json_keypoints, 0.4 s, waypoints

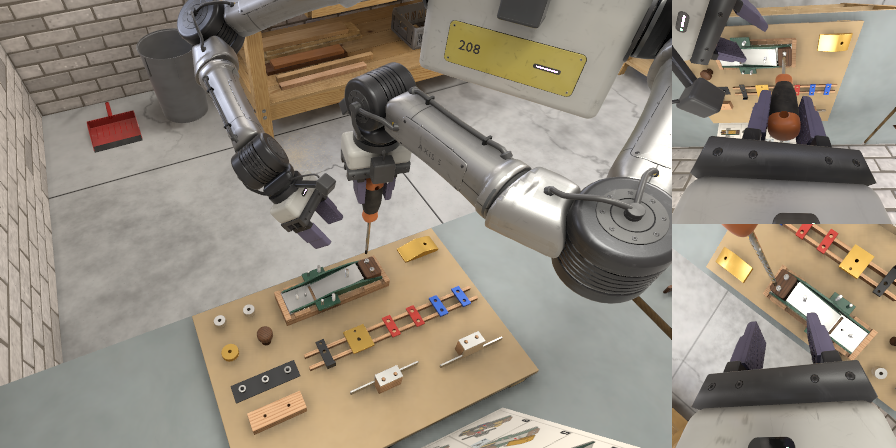R 337 -187 138, -13 66 -74, 98 18 -1, 52. L 315 -111 262, 0 0 -100, -68 73 0, 32. Base. Camera 807 115 808, -56 -33 -76, -52 86 0
{"right": {"points": [352.3, -265.9, 226.5, 301.5, -193.2, 137.9, 372.6, -180.1, 137.4]}, "left": {"points": [314.5, -110.5, 382.2, 297.1, -91.4, 262.1, 332.7, -129.9, 262.2]}, "base": [0.0, 0.0, 0.000]}

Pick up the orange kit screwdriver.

{"right": {"points": [352.1, -266.0, 226.5, 301.5, -193.2, 137.9, 372.6, -180.1, 137.6]}, "left": {"points": [315.1, -109.5, 371.3, 308.4, -101.9, 251.3, 321.9, -116.7, 251.3]}, "base": [0.0, 0.1, 0.000]}
